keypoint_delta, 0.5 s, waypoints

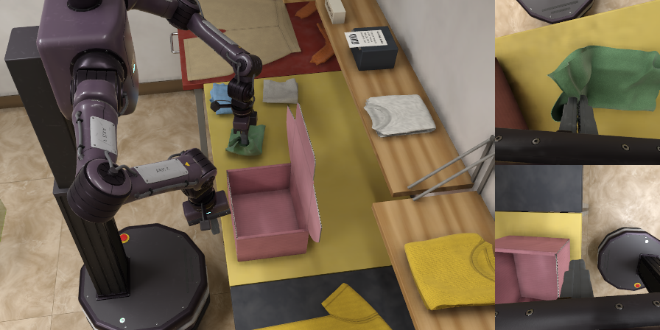R -96 1194 827, 17 99 2, -96 17 -23, 0. L -20 1306 1263, 5 100 -6, 15 5 99, 2. Base. Camera 1397, -1 75 66, 100 1 0

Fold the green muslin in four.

R501500500500500499500500499 L508497546493498463495494473 B500500500
